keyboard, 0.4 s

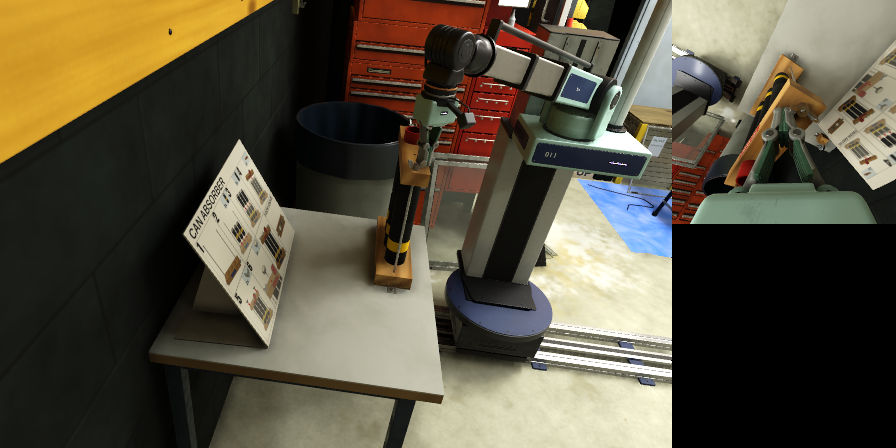R 227 397 893, -1 100 0, -88 -1 -48, 0. Camera 731, 5 54 84, 100 -9 0

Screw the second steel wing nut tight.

> d4 s17 q7
